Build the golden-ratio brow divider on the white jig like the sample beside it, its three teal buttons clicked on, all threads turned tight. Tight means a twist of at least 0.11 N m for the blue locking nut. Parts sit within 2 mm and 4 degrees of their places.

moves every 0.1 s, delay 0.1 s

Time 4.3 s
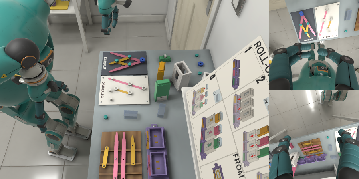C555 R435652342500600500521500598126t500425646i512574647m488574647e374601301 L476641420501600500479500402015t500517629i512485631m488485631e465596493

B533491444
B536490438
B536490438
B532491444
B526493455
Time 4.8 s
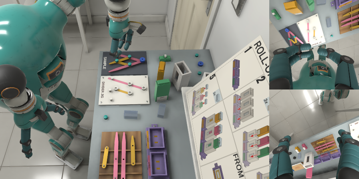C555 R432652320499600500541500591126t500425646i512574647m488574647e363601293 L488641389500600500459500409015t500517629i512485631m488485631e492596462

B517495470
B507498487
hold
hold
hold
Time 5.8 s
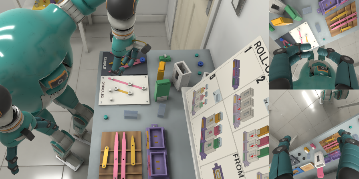C555 R429652311499600500550500587126t500425646i512574647m488574647e357601290 L491641374501600500451500413015t500517629i512485631m488485631e501596446

L497515483500509500500
L495524473500514499500
L494531466500518499500
L493535463500521499500
L493535462500522499500
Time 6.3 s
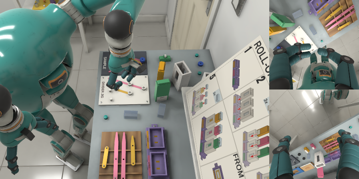C555 R429652311499600500550500587126t500425646i512574647m488574647e357601290 L489651363501600500435501424015t500517629i512485631m488485631e503601436

L493535461500521499500e495518462
L493536461500521499500e493520463
L493536461500522499500e491523463
L494536462500521499500e489525463
L494534464499520499500e487522467
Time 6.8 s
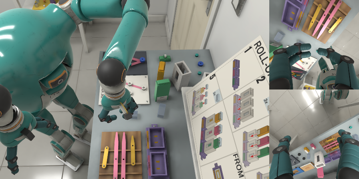C555 R429652311499600500550500587126t500425646i512574647m488574647e357601290 L485671341503600501410503458015t500517629i512485631m488485631e499612414

L494533467499519499500e486521471
L495532471500518499500e486523472
L496528476500516499500
L497525485500512499500
L498520492500507499500
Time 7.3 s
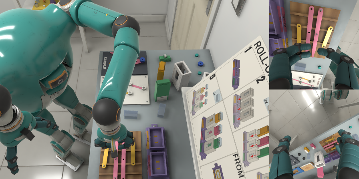C555 R429652311499600500550500587126t500425646i512574647m488574647e357601290 L482688324504600501400504492015t500517629i512485631m488485631e491625398

L500512497
L500505499499501500500
L500502500
hold
hold
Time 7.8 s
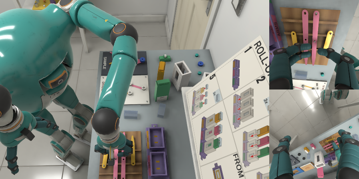C555 R429652311499600500550500587126t500425646i512574647m488574647e357601290 L482694322505600500400505499015t500517629i512485631m488485631e490629396

hold
hold
L500505501
L500510501
L500512500
L500511499
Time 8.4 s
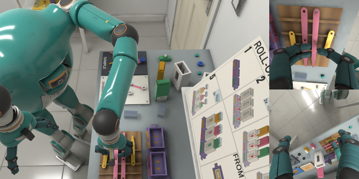C555 R429652311499600500550500587126t500425646i512574647m488574647e357601290 L482697322505600500400505498015t500517629i512485631m488485631e491630396

L500508500
L500504500
hold
hold
Lt500495500i500504500m500504500
Li500505500m500505500
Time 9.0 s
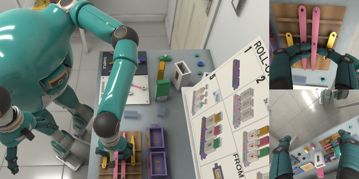C555 R429652311499600500550500587126t500425646i512574647m488574647e357601290 L482700322505600500400505498015t500517629i512485631m488485631e491632395

Lt500495500i500505500m500505500
Lt500496500i500505500m500505500
Lt500500499i500501499m500501499
L500501500t500497497i500503498m500503498
Lt500495495i500504496m500504496
Li500504497m500504497
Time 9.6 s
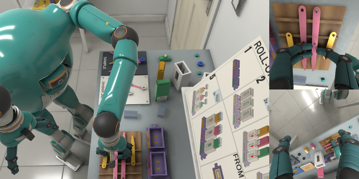C555 R429652311499600500550500587126t500425646i512574647m488574647e357601290 L482700322505600500400505498008t500514630i512489631m488489631e491632395

Lt500493496i500505497m500505497
L500499500i500505498m500505498
L500497500
L500489500
L500481502500499500500
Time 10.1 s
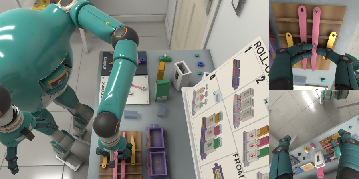C555 R429652311499600500550500587126t500425646i512574647m488574647e357601290 L482700322505600500400505498008t500513629i512488631m488488631e491632395

L501477510500494500500
L502477520500488500500
L503483532500483501500
L504490541499481501500
L505496548499481501500
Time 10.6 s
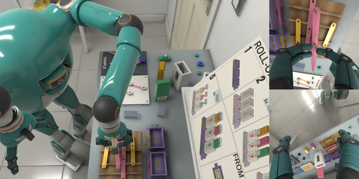C555 R429652311499600500550500587126t500425646i512574647m488574647e357601290 L483689331505600500402505482008t500513629i512488631m488488631e496624403

L505498551500481501500
L504500553500480502500e519489545
L504500553501480502500e516489547
L505500553501480501500e512490546
L505500553501480501500e510492549
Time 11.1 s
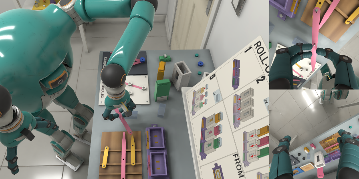C555 R429652311499600500550500587126t500425646i512574647m488574647e357601290 L485688358503600500415502447008t500513629i512488631m488488631e508617428

L504501553500481501500e507494551
L504500553500481501500e503494552
L504501551501481501500
L504503547501481501500
L504507542501482501500
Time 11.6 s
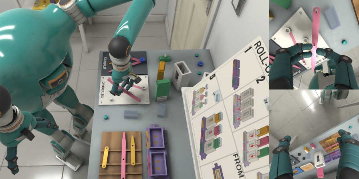C555 R429652311499600500550500587126t500425646i512574647m488574647e357601290 L488688387502600500440501420008t500513629i512488631m488488631e511614456

L504510536501483501500
L502515523501487501500
L501516510501493501500
L500511503501497500500
L500505500
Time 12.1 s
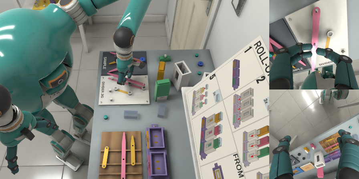C555 R429652311499600500550500587126t500425646i512574647m488574647e357601290 L489695403500600501463501407008t500513629i512488631m488488631e510617472

L500502500
hold
hold
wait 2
L501504499
L501507499501501499500
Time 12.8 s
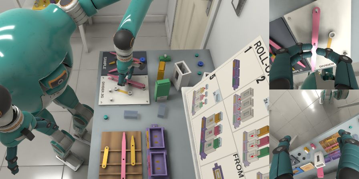C555 R429652311499600500550500587126t500425646i512574647m488574647e357601290 L489696404500600501464501407008t500513629i512488631m488488631e511618472

L500506500
L500504500500500499500
L500503500
L500503500
L500502500
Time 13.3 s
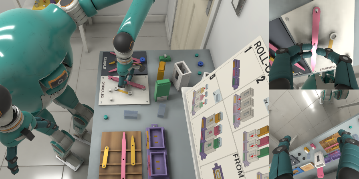C555 R429652311499600500550500587126t500425646i512574647m488574647e357601290 L490699403501600502464502407008t500513629i512488631m488488631e512619470

L500502500e499497498
hold
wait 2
Lt500497499i500503499m500503499
Lt500499500i500501500m500501500
Lt500502500i500498500m500498500
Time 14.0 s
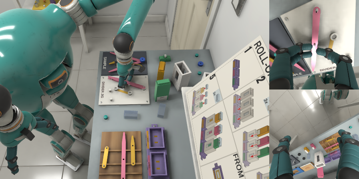C555 R429652311499600500550500587126t500425646i512574647m488574647e357601290 L490700403502600502464502407008t500513630i512488631m488488631e511619470

Lt500503500i500497500m500497500
Lt500504500i500496500m500496500
Lt500502500
hold
hold
L500494500
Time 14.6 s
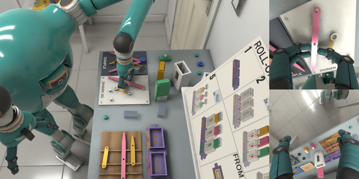C555 R429652311499600500550500587126t500425646i512574647m488574647e357601290 L490700403502600502464502407015t500517630i512484631m488484631e511619470

L500485500
L499479494500504500500
L497478484500512500500
L495482472500517501500
L493489462500519501500
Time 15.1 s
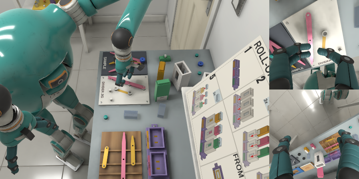C555 R429652311499600500550500587126t500425646i512574647m488574647e357601290 L489691399502600501453502412016t500517630i512484631m488484631e511616468

L491495455500520501500e502497451
L490498451500521500500
L490499449500521500500
L490500449499521501500
L490500449499521501500
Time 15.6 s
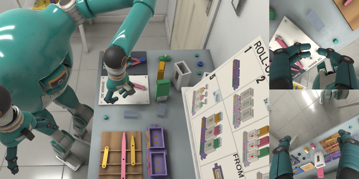C555 R429652311499600500550500587126t500425646i512574647m488574647e357601290 L483688373501600502423502436016t500517630i512484631m488484631e511615442

L490501449499521500500e488506453
L490500449499521500500e485506455
L490500449499520500500e483509457
L491501451499520500500e481511459
L491501452498520500500e479511461
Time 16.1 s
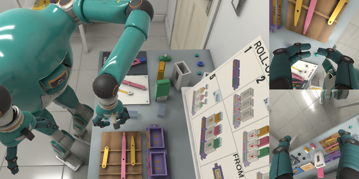C555 R429652311499600500550500587126t500425646i512574647m488574647e357601290 L478689345500600502404501471016t500517630i512484631m488484631e504620416

L491503455498520500500e477512464
L492506460499519500500e476512467
L495509469499515500500
L497512481499511500500
L499512492499506500500
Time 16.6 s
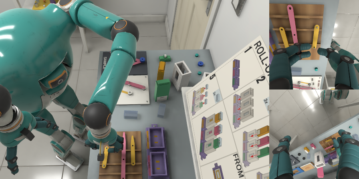C555 R429652311499600500550500587126t500425646i512574647m488574647e357601290 L473692324500600501400500504016t500517630i512484631m488484631e491627397

L500508498
hold
L500501500
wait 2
L500500500500501500500
hold
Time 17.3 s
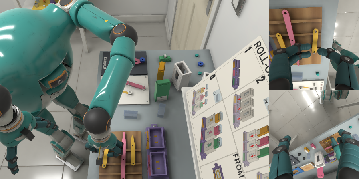C555 R429652311499600500550500587126t500425646i512574647m488574647e357601290 L473695323500600500400500507016t500517630i512484631m488484631e490629395

hold
L499505501
L498510501500501500500
L499511501
L500510500
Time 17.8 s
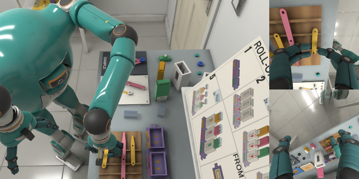C555 R429652311499600500550500587126t500425646i512574647m488574647e357601290 L473697323500600500400500509016t500517630i512484631m488484631e490630395

L500508500
L500505500
hold
hold
hold
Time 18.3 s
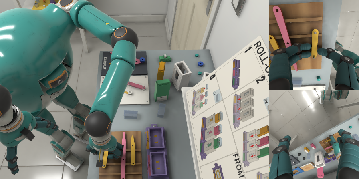C555 R429652311499600500550500587126t500425646i512574647m488574647e357601290 L473700323500600500400500509016t500517630i512484631m488484631e491632395

Lt500494500i500506500m500505500
hold
Lm500505500
Lt500501500i500501500m500506500
Lt500499498i500502498m500502498
Lt500497497i500504497m500503497
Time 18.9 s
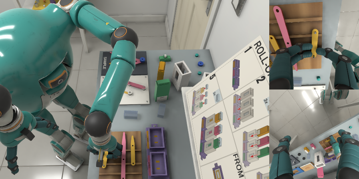C555 R429652311499600500550500587126t500425646i512574647m488574647e357601290 L473700323500600500400500509008t500514630i512488632m488489632e491632395

Lt500493496i500505497m500503497
hold
Lm500504498
L500499500
L500494500
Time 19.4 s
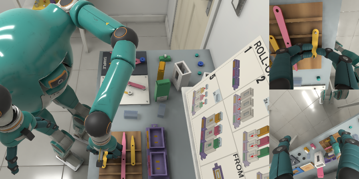C555 R429652311499600500550500587126t500425646i512574647m488574647e357601290 L473700323500600500400500509008t500514630i512489631m488489631e491632395

L500485500
L501478505500495500500
L502476515500488500500
L504480527500482500500
L506487539500478500500
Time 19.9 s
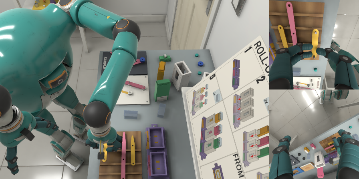C555 R429652311499600500550500587126t500425646i512574647m488574647e357601290 L473691327500600500400500497008t500514630i512489631m488489631e492627398

L507494547501476500500
L508497551501475500500e523485543
L508499553501475501500e520486544
L508500554501476501500e518488547
L508500554501476500500e515490548
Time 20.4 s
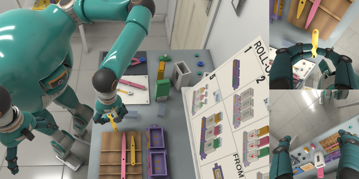C555 R429652311500600500550500587126t500425646i512574647m488574647e357601290 L478688354500600500412500453008t500514630i512489631m488489631e505619420

L508501554501475500500e511491548
L508501552501475501500e509493551
L507501550501476501500e505494549
L507505546501477500500
L506508540501478500500
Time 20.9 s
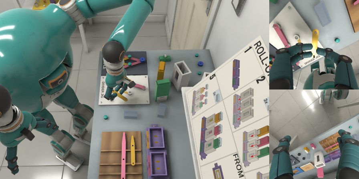C555 R429652311499600500550500587126t500425646i512574647m488574647e357601290 L482689383500600499442499418008t500514630i512489631m488489631e511614447

L504513530501482501500
L502517516501488500500
L501515506501493500500
L500508501
L500503500
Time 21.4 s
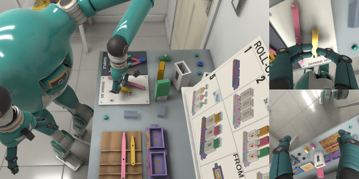C555 R429652311499600500550500587126t500425646i512574647m488574647e357601290 L484696394499600500464500407008t500514630i512489631m488489631e512617460

hold
hold
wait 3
L500503500500500499500
L499506501
L499506501499500499500
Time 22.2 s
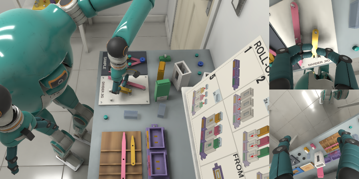C555 R429652311499600500550500587126t500425646i512574647m488574647e357601290 L484697394500600500464500407008t500514630i512489631m488489631e512617459

L500504500
L501503500
L500503500
hold
L500501500t500493495i500505498
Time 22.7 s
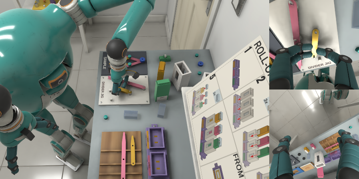C555 R429652311499600500550500587126t500425646i512574647m488574647e357601290 L484699394501600499464500407008t500514630i512489631m488489631e513618459

L500501500
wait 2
Lt500496498i500502499m500502499
Lt500500501i500501500m500501500
Lt500502500i500498500m500498500
Lt500503500i500497500m500497500
Lt500504500i500496500m500496500
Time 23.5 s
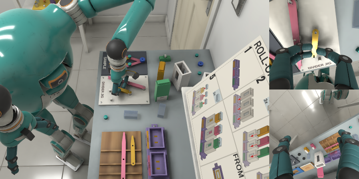C555 R429652311499600500550500587126t500425646i512574647m488574647e357601290 L484699394501600499464500407009t500514630i512488631m488488631e513619459

Lt500502500
hold
hold
L500495500
L500485500e496489503
L501478493500505500500
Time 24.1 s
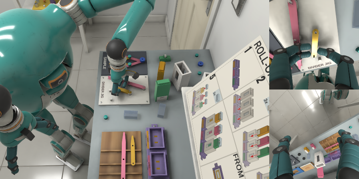C555 R429652311499600500550500587126t500425646i512574647m488574647e357601290 L484699394501600499464500407015t500517630i512485631m488484631e513618459

L502478482501513500500
L502483470501518499500
L503489460500521499500
L504495453500522499500
L505498450500522499500e495503454
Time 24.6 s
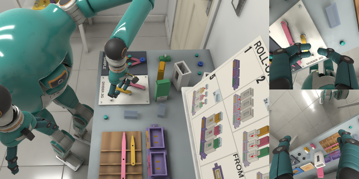C555 R429652311499600500550500587126t500425646i512574647m488574647e357601290 L485689382502600500442501418015t500517630i512484631m488484631e511614449

L504500448500522499500
L504500447500522499500
L504500447500522499500
L505501447500522499500
L505501449500522499500
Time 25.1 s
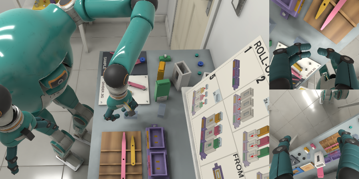C555 R429652311499600500550500587126t500425646i512574647m488574647e357601290 L487688353503600500414503449015t500517630i512484631m488484631e507619424

L504501450500522498500
L504503454500521498500
L504506458500520499500
L504509467500516499500
L502513480499512499500
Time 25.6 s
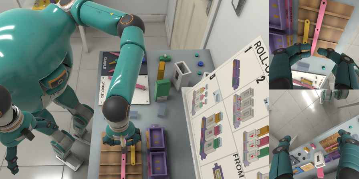C555 R429652311499600500550500587126t500425646i512574647m488574647e357601290 L489690327504600501401504487015t500517630i512484631m488484631e495627401

L501512491499507499500
L501507497
L501503500
hold
L500501500
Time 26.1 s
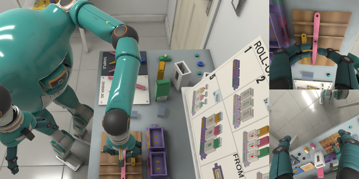C555 R429652311499600500550500587126t500425646i512574647m488574647e357601290 L489694321505600500400505499015t500517630i512484631m488484631e491631396

hold
hold
hold
L499501501
L497503501
L498506500
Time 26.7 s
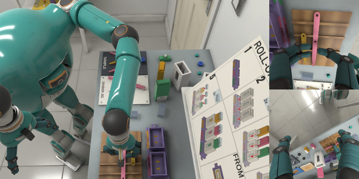C555 R429652311499600500550500587126t500425646i512574647m488574647e357601290 L489695321505600500400505499015t500517630i512484631m488484631e491631396

L499509500
L500510500
L500509500
L500507500
L500504500
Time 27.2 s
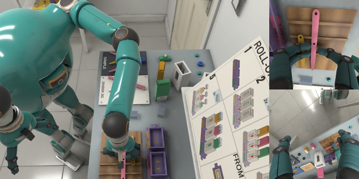C555 R429652311499600500550500587126t500425646i512574647m488574647e357601290 L488699321505600500400505499015t500517630i512484631m488484631e491633396

L500502500
hold
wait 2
Lt500493500i500506500m500506500
hold
Lt500494499
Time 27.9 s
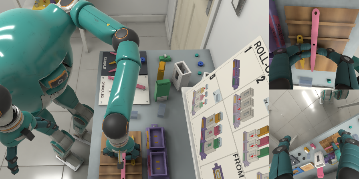C555 R429652311499600500550500587126t500425646i512574647m488574647e357601290 L488700321505600500400505499013t500516630i512485631m488485631e491634396

Lt500500499i500501499m500501499
Lt500498497i500503497m500503497
Lt500496496i500505497m500505497
Lt500494496i500505497m500505497
hold
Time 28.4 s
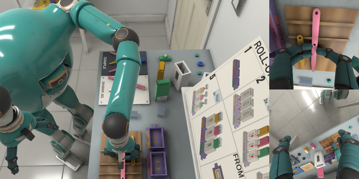C555 R429652311499600500550500587126t500425646i512574647m488574647e357601290 L488700321505600500400505499008t500513630i512488631m488488631e491634396

hold
L500499500
L500494500
L500486500
L501479504500494500500
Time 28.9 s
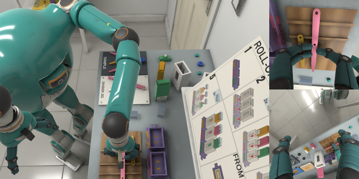C555 R429652311499600500550500587126t500425646i512574647m488574647e357601290 L488698321505600500400505499008t500513630i512488631m488488631e491633396

L501476512499484500500
L500479523499474501500e514478520
L501487534499467501500
L501493543499464502500
L501496548499463502500
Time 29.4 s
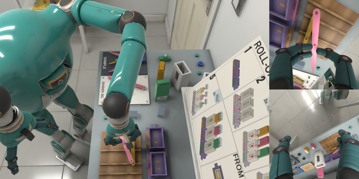C555 R429652311499600500550500587126t500425646i512574647m488574647e357601290 L489689333505600500410504457008t500513630i512488631m488488631e497624405

L501499550500462502500
L501500550500462501500
L501500550500462501500e512484544
L501500551501462502500
L501500550501462502500
